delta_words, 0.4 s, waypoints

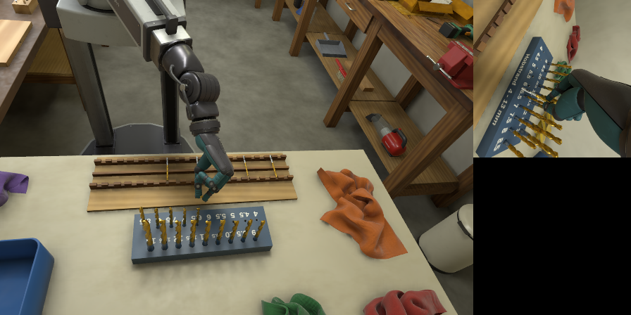R 4 543 347, -38 69 -61, 91 17 -37, 0, tips 20 42 122, 21 58 122, 6 29 74, -9 26 81, -17 28 71. Base. Camera 1468, 11 75 65, 99 -15 0

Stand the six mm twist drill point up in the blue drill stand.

R right 38 up 8 near 11 tipnear 16 cw 6 tipleft 4t501508497i500495499m500500500r500500500l500500500 B500500500
